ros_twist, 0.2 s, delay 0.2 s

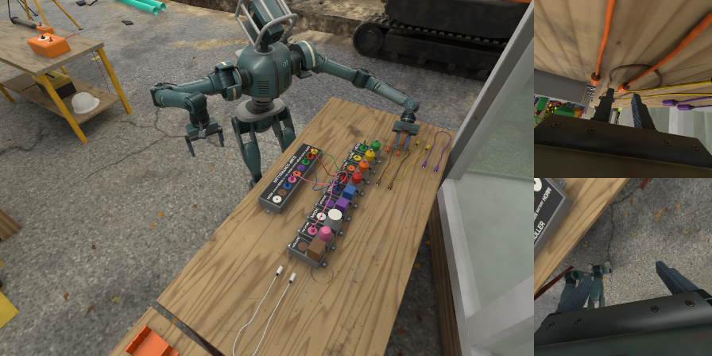R 399 -442 235, 0 0 -100, 0 -100 0, 110. L 618 421 33, 50 -57 -64, 74 67 -1, 32. Base. Camera 1283 -583 988, -62 27 -74, 45 89 -4

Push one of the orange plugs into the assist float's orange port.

right_twist: {linear: {x: 0.000, y: 0.000, z: 0.000}, angular: {x: 0.00, y: 0.00, z: 0.00}}
right_gripper: {position: 0.110}
left_twist: {linear: {x: 0.001, y: -0.003, z: -0.007}, angular: {x: 0.00, y: 0.00, z: 0.00}}
left_gripper: {position: 0.032}
cmd_vel: {linear: {x: 0.000, y: 0.000}, angular: {z: 0.00}}
